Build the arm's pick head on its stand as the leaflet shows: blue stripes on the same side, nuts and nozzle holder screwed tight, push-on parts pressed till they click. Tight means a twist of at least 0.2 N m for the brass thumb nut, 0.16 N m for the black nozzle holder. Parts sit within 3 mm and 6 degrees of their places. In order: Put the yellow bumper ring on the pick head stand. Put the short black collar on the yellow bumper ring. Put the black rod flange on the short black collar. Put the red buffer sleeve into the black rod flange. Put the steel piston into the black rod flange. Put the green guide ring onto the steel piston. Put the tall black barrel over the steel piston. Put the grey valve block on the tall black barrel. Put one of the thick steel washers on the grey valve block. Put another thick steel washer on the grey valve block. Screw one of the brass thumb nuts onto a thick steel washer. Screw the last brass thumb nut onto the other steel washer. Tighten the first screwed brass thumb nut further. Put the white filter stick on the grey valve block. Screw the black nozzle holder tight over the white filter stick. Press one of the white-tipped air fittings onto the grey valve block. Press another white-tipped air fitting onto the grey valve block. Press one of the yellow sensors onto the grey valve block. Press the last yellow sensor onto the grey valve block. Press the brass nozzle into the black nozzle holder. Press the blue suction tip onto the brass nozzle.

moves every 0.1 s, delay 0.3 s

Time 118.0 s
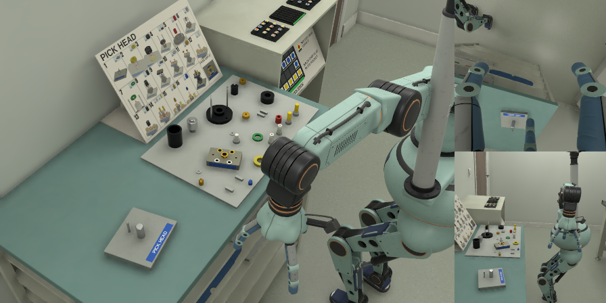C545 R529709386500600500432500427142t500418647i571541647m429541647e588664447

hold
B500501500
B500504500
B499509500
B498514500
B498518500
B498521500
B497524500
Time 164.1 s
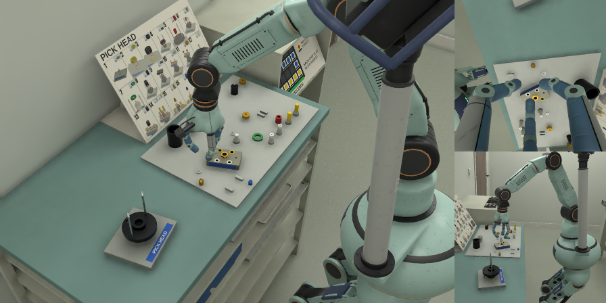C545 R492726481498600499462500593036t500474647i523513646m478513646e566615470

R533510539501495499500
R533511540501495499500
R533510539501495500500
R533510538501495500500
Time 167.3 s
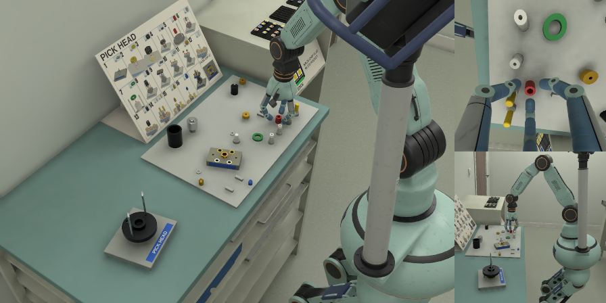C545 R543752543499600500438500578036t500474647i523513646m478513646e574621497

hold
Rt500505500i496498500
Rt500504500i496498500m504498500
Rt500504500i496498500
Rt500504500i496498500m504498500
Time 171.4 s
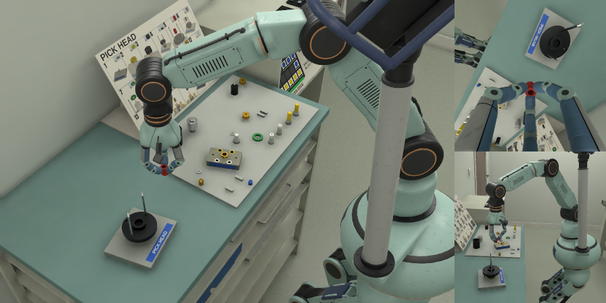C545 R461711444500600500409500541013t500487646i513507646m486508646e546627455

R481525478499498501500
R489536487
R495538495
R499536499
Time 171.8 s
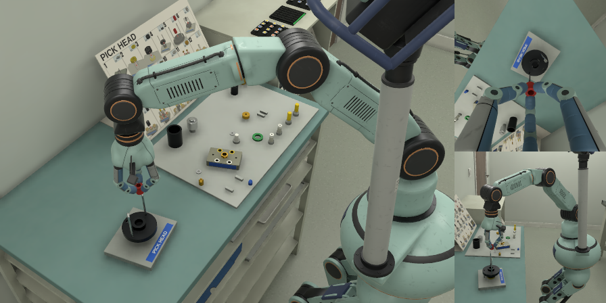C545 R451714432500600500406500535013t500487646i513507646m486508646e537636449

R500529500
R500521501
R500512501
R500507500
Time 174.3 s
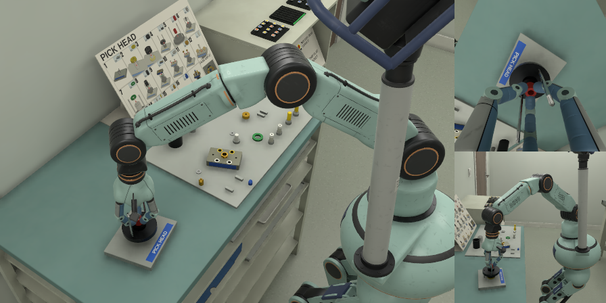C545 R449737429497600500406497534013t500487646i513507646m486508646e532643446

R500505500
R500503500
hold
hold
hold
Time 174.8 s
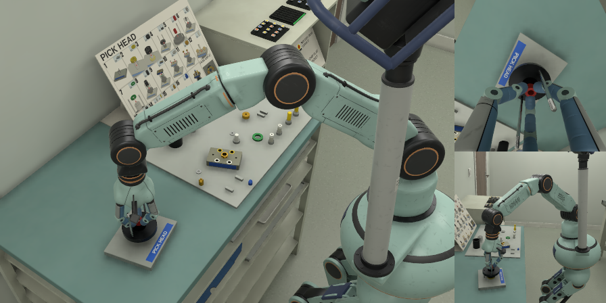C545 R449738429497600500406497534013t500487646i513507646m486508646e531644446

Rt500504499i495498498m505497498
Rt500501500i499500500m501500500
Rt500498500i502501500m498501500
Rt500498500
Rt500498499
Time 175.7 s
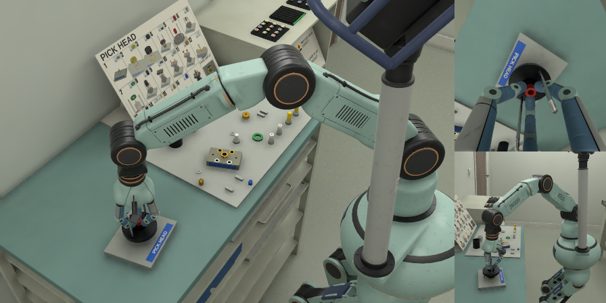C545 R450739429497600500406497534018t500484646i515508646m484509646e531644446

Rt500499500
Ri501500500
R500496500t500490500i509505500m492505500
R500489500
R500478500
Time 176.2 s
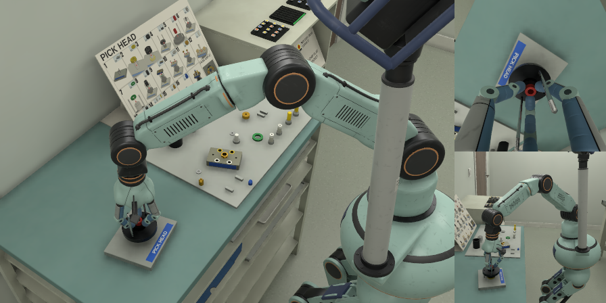C545 R450739429497600500406497534020t500482646i516509646m484509646e531644446

R500465500
R501456505
R504454512
R507463524500498500500
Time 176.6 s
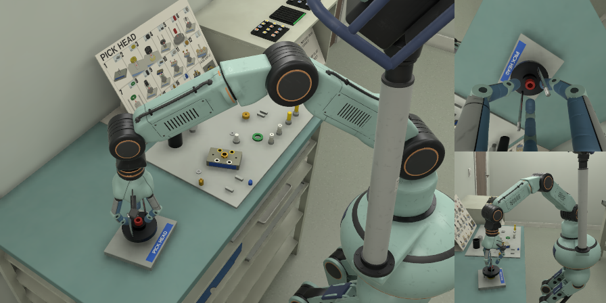C545 R449729429497600500406497534039t500472646i524514646m477514646e534641447

R510481538500492500500
R512498547501489499500
R513509550501489499500
R513514550500490499500
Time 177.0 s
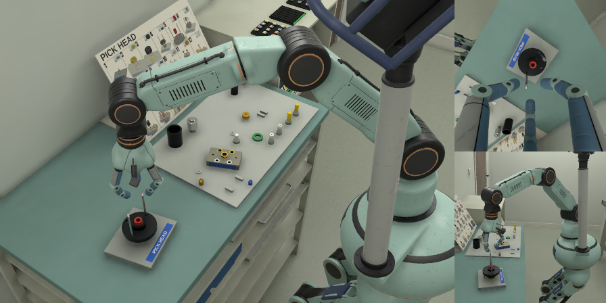C545 R452714439496600500404496529040t500472646i524514646m476514646e539634452

R513515551500490499500
R513514550501490499500
R513514550501490500500
R514514551501490500500
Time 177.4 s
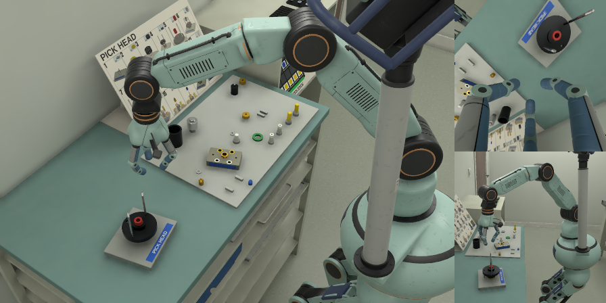C545 R458719461497600500401498513040t500472646i524514646m476514646e543631462

R513514549501490499500
R513515550501490499500
R513515550500491499500
R514515551500491499500
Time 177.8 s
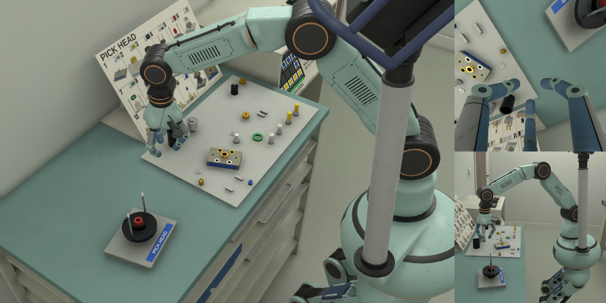C545 R463725483498600500400498498040t500472646i524514646m476514646e545630471

R513514550501490500500
R513514551501490500500
R513514550501490500500
R512513547501491499500
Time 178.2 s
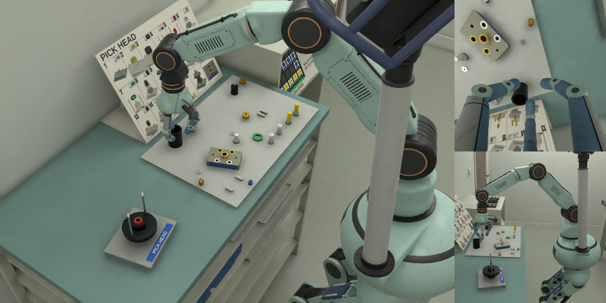C545 R469732505499600500401499483040t500472646i524514646m476514646e545633480

R511512541501492499500
R508510530501494500500
R505509519501496500500
R503507509
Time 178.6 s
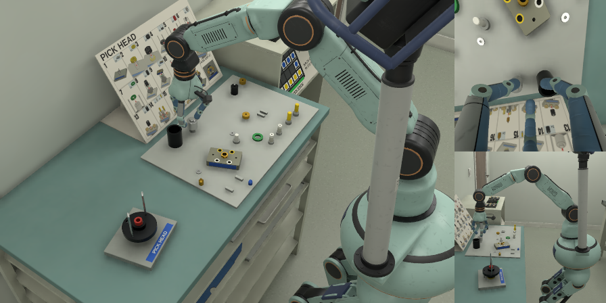C545 R474738526500600500405500469040t500472646i524514646m476514646e545638490

R501505503
R500503501500500500500
R500502500
hold
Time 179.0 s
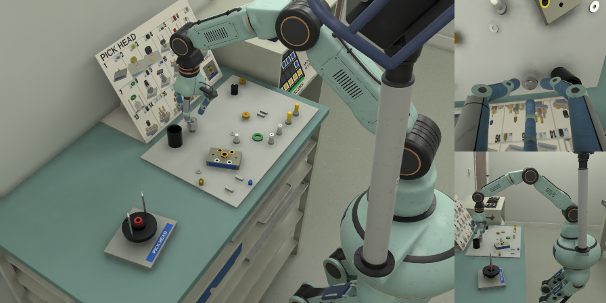C545 R476740531500600500406500466040t500472646i524514646m476514646e545640492

hold
hold
hold
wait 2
R500507500
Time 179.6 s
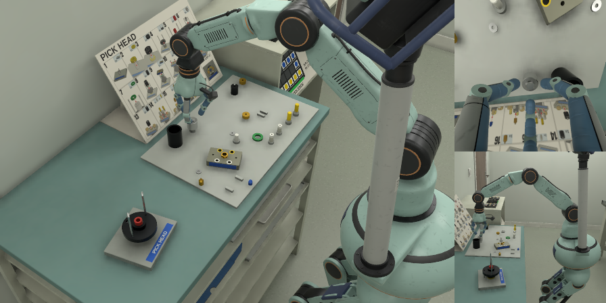C545 R476741531500600500406500466040t500472646i524514646m476514646e545641492

R500513500
R500515500
R500512500
R500509500
R500506501
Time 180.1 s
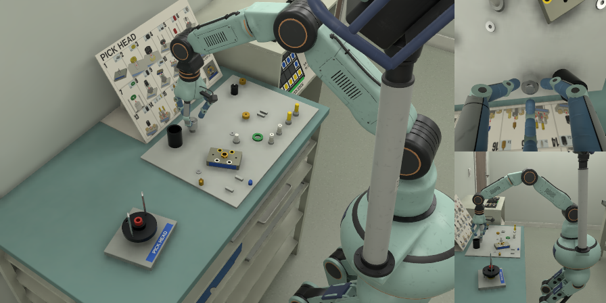C545 R476745531500600500406500466040t500472646i524514646m476514646e544642493

hold
hold
hold
Rt500503500i496498500m504498500
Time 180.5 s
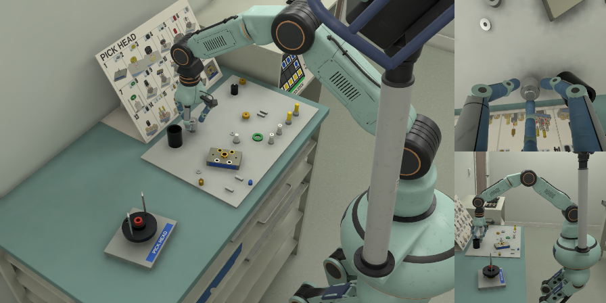C545 R476749531500600500406500466040t500472646i524514646m476514646e543644494

hold
Rt500503501i496498500m504498500
Rt500503501i496498500m504498500
Rt500504500i496498500m504498500
Rt500505500i501500500m499500500
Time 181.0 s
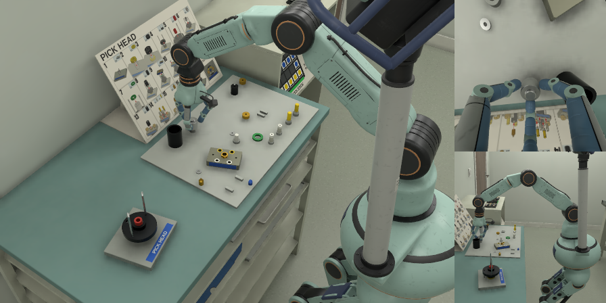C545 R476748531500600500406500466034t500475646i521512646m479512646e543644494

Rt500503499i496498498m503498498
Rt500509496i488493494m512493494
Rt500514493i480488490m519489490
Rt500515493i479488489m520488489
R500496500
R500489500
R499478499
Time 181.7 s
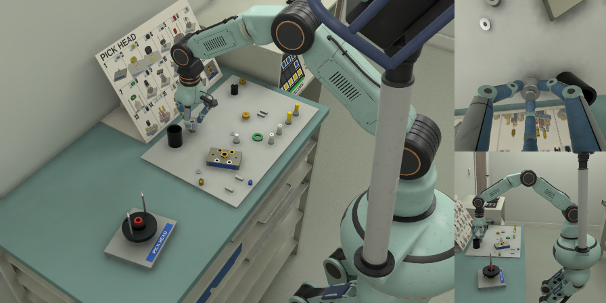C545 R476749531500600500406500466027t500479646i519511646m482511646e543644494

R499466497t500515493m520490489
R497464487500499500500
R492470470500497500500
R488478457500496500500
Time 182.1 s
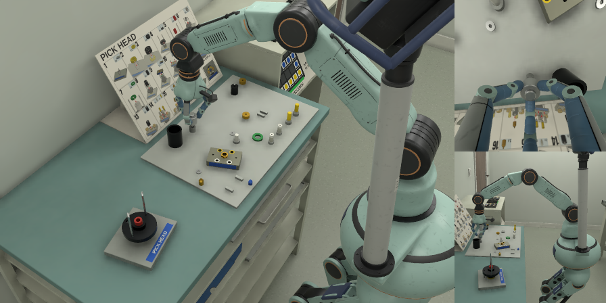C545 R475740531500600500406500466027t500479646i519511646m482511646e545640492

R488484452500495499500
R487486451499495499500
R487487452499495500500
R487487452500495500500
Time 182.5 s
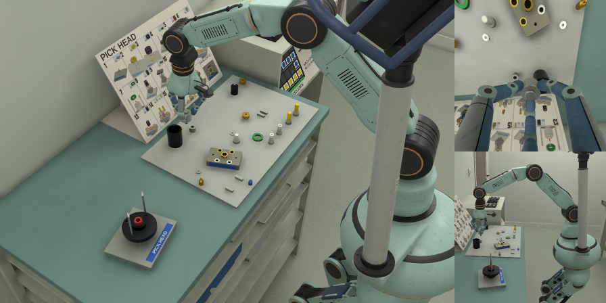C545 R471729514500600501408500461027t500479646i519511646m482511646e546634483

R487487452500495500500
R487487451499495500500
R487487450499495500500
R487487451499496500500
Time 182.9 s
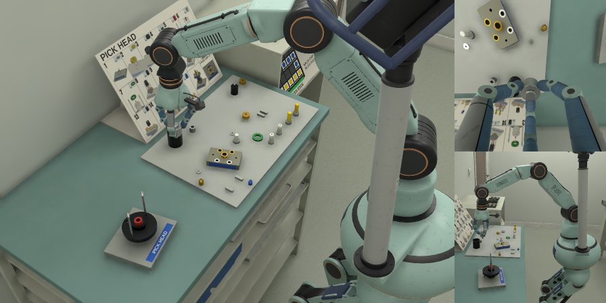C545 R466724496500600501411501455027t500479646i519511646m482511646e546631476

R487487450499495500500
R487487451500495500500
R486487451500495500500
R486487451499495500500
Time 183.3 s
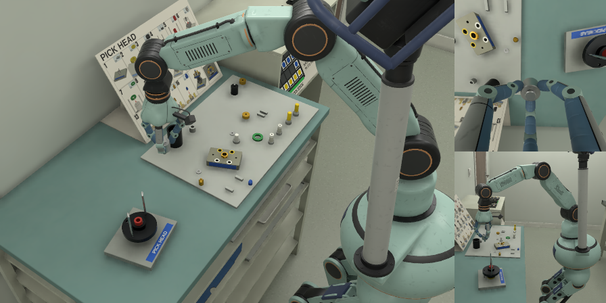C545 R460718471500600500415500448027t500479646i519511646m482511646e544630465

R487488451499495500500
R487489452500495500500
R487491452500494500500
R489501458499495501500
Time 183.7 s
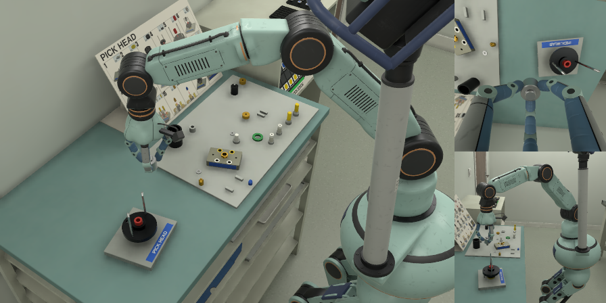C545 R454713449500600500419501441027t500479646i519511646m482511646e540633456

R492518469499497501500
R495529481
R497534491
R499529498
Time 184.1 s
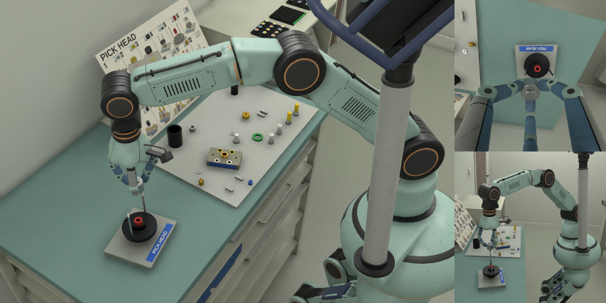C545 R450714432500600500423500436027t500479646i519511646m482511646e535639448

R501520500
R501511501
R500507501
hold
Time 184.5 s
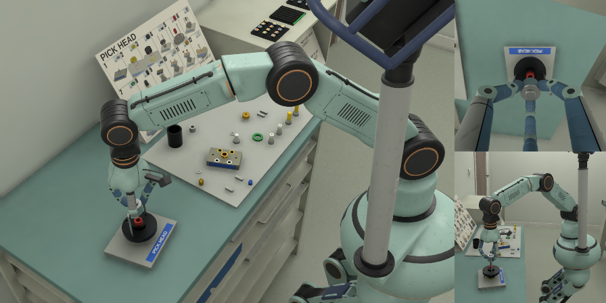C545 R449726429500600500423500436027t500479646i519511646m482511646e533642446

R500500500
hold
Rm520491490
hold
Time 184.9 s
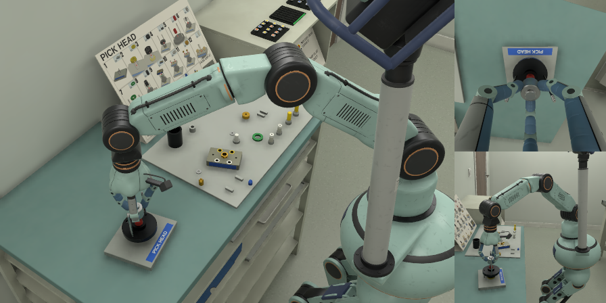C545 R449729429500600500423500436027t500479646i519511646m482511646e532643446

hold
hold
hold
R500501500
R500502499
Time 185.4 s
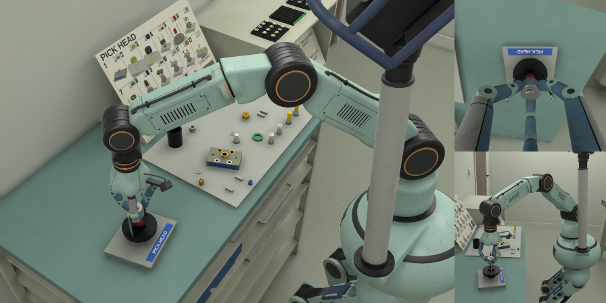C545 R449729429500600500423500436027t500479646i519511646m483511646e532643446

R500503499
R500503500
R500505501
R500507501
R501507500
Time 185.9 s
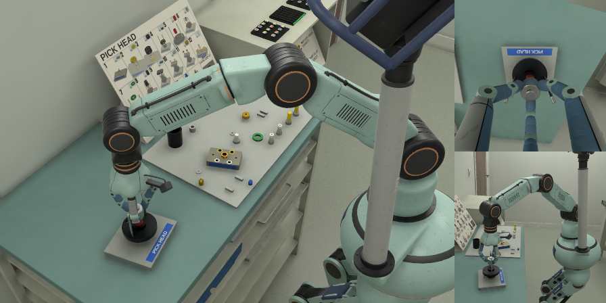C545 R449729429500600500423500436027t500479646i519511646m483511646e532643446

R501505500i479489489
R500503500
R500502500
R500501500
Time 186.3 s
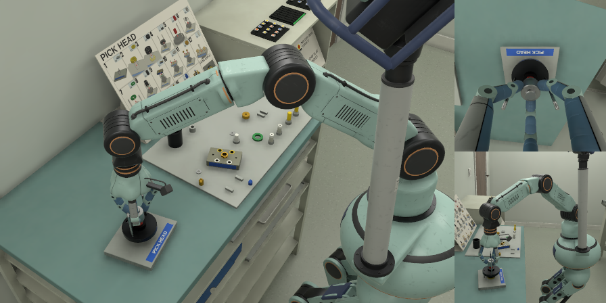C545 R449733429500600500423500436027t500479646i519511646m483511646e531644446

hold
hold
R500500500t500511495i483492492m515492493
Rt500504499i494497498m505497498
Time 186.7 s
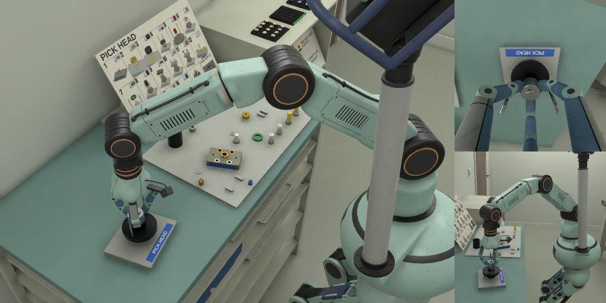C545 R449734429500600500423500436027t500479646i519511646m482511646e531644446

Rt500499500i501500500m499501500
Rt500498500i502501500m498501500
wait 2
R500499500
R500493500
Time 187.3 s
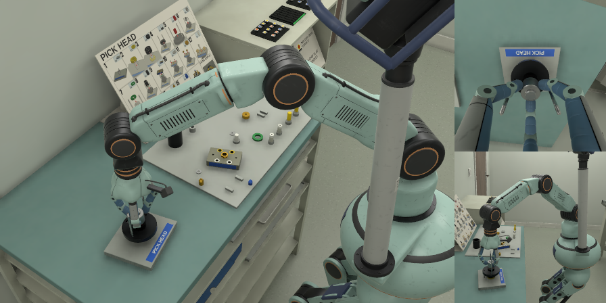C545 R449734429500600500423500436032t500476646i521513647m480512646e531644446

R500487500
R500486500
R500488500t500499500m499500500
R500491500
R500494500t500499500
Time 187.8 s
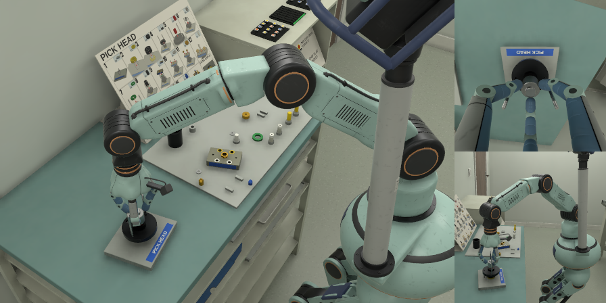C545 R449731429500600500423500436032t500476646i521513647m480512646e532643446

Rt500499500m499500500
Ri501500500
hold
hold
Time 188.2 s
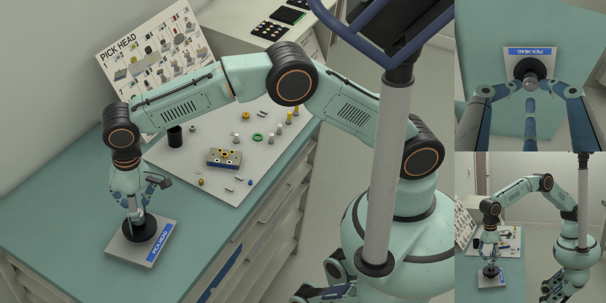C545 R449727429500600500423500436033t500475646i521513646m479512646e533642446

Rt500497501i502502501m497502501
Rt500483505i514508505m485508505
Rt500464505i531518505m468518505
Rt500455500i541524499m459524500
Rt500463495i535520495m466520495
Rt500479495
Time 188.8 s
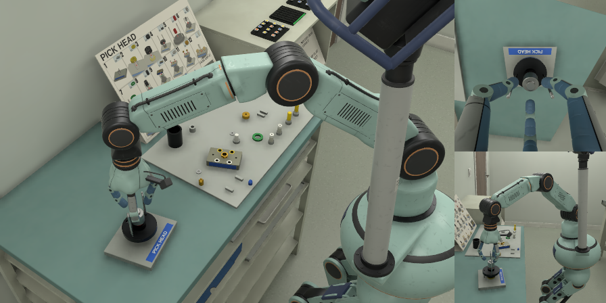C545 R449727429500600500423500436069t500456652i536521652m463521651e533642446

Rt500490497m491505497
hold
Rt500499500
hold
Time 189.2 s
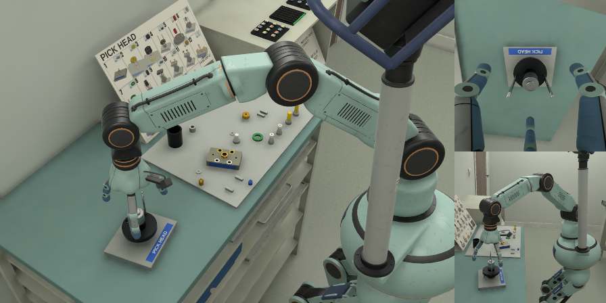C545 R449727429500600500423500436142t500420647i570540647m431540647e533642446

R500498500t500509500i493496500m507496500
R500492500t500513500i490494500m511494500
R503486503i491495499
R510484511t500508499i491495499m509495499
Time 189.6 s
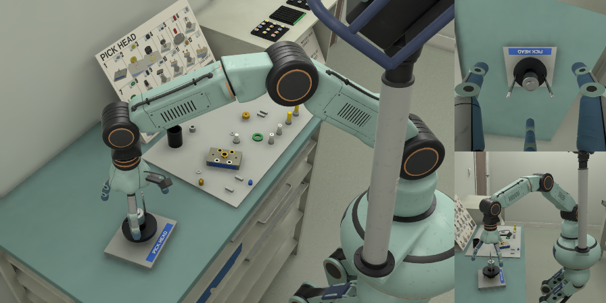C545 R449727429500600500423500436142t500418647i571541647m429541647e533642446

R518487522t500506500i491495500m509495500
R525498531t500505500i490494500m510494500
R530509536t500506500i489494500m510494500
R532513538t500507500i490494500m510494500
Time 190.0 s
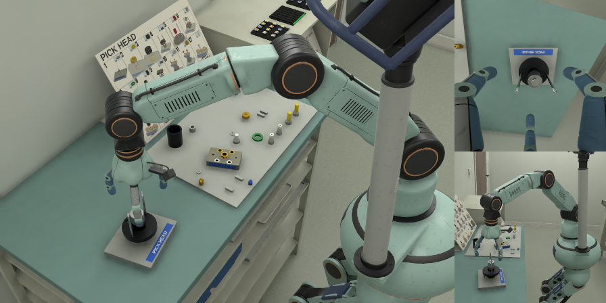C545 R452721433499600500423500436117t500433647i557533647m443533647e535639448

R532512538t500508500i490494500m510494500
R532512538501500499500t500508500i490494497m510494498
R532513539t500508500i490494493m510494493
R531513538t500508500i489494489m510494490
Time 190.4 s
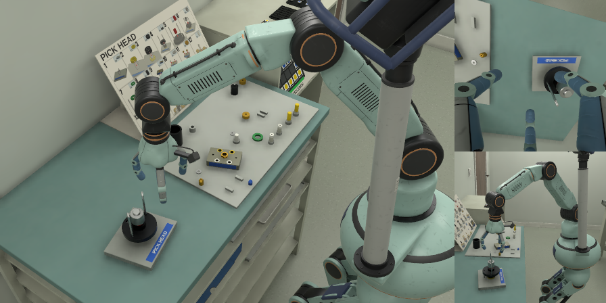C545 R466725450499600500423499436090t500442647i544525647m456525647e547627458

R531512538t500509499i489494489m511494488
R532512538t500512493i496498494m504498494
R532512538t500512490i497498497m503498496
R531513537t500512488i498499499m502499499
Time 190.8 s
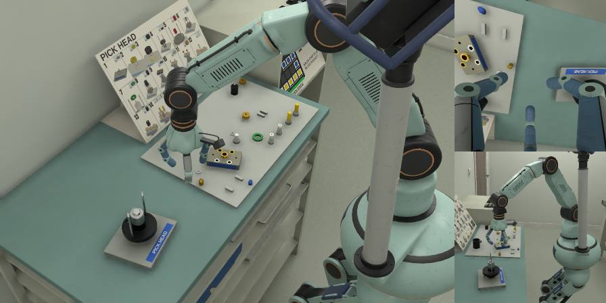C545 R478730466500600500423500436064t500451647i531518638m469518638e553622463

R531513537t500509495i499499499m502499499
R531512537t500497502i499499499
R532512538t500499501i499499500m501499500
R532513538t500502497
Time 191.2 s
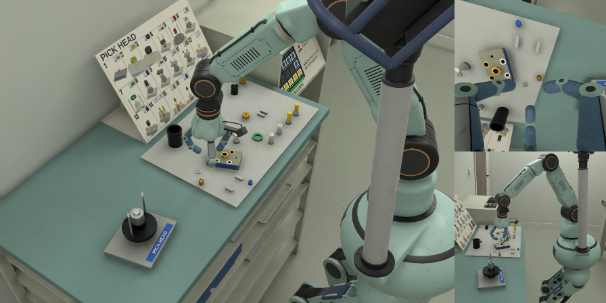C545 R494736484500600500423500436045t500469634i526515633m474515633e561618471

R531513538t500505496
R531512538i494497497m506497497
R531512538t500498500i500501500m501500500
R531512537t500500499i498499499m502499499
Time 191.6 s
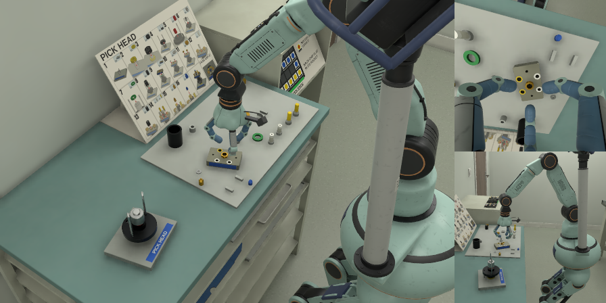C545 R506741499500600500423500436044t500469634i525514633m475514633e564617476

R529513535t500501499i503501501m497501501
R524514529
R518514522i502501501
R509513511
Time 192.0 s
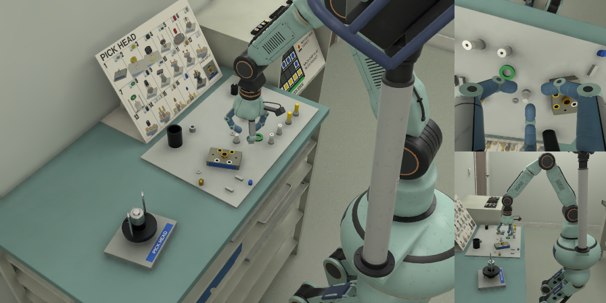C545 R519746516500600500423500436040t500469633i523514632m477513632e568618483

R503511504
R501508501
R500504501
R500502500
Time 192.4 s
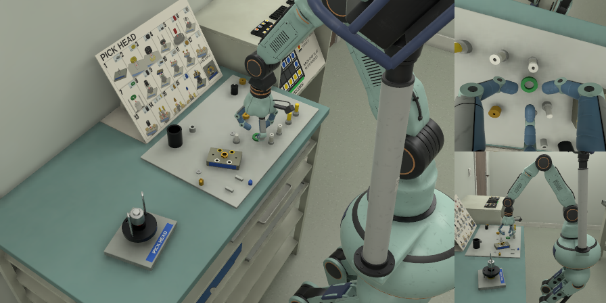C545 R526752524500600500424500436042t500471632i525514633m475514632e568620489

hold
R500500500
hold
hold
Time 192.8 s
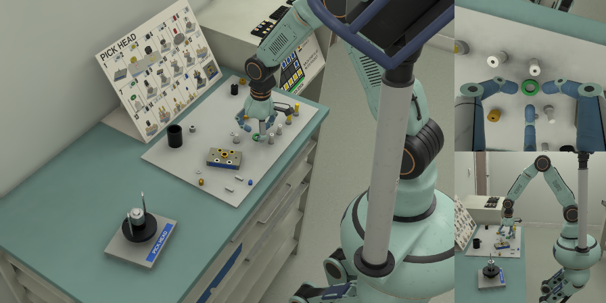C545 R526754524500600500423500436042t500471632i525514633m475514632e567622490

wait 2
R500504500
R500508500
R500510500
R501508500
R500505500
R500503500
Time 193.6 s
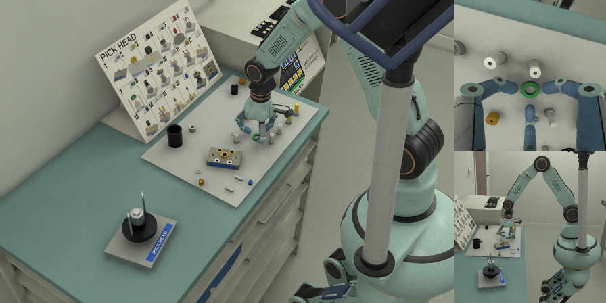C545 R526757524500600500423500436042t500471632i525514633m475514632e565623491

R500502500
hold
hold
Rt500506500i496498500m504498500
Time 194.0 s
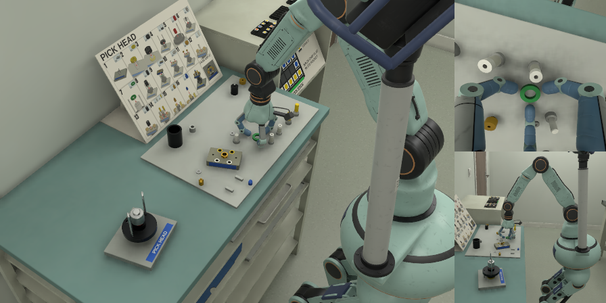C545 R526758524500600500423500436042t500471632i525514633m475514632e564624491

hold
Ri496498500m504498500
Rt500503500i496497500m504498500
Ri496497500m504498500
Rt500503500i496498500m504498500
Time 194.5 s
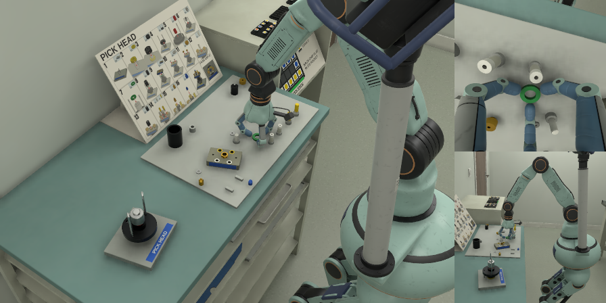C545 R526759524500600500423500436033t500476632i522512633m478512632e564624492

Rt500503500i499500500m501500500
Rt500500499i497499498m502499498
Rt500501498i494497496m505497497
Rt500503497i492495495m508495495
R500499500t500502499i496498498m504498498
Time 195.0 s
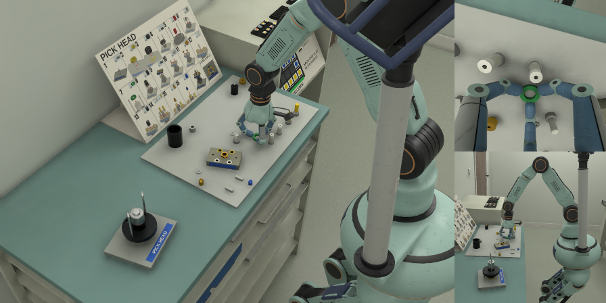C545 R526758524500600500423500436028t500478633i519511633m481511633e564624492

R500493500
R498486497t500503499i496497498m504498498
R491479489i495497497m505497497
R483477479t500504498i495496497
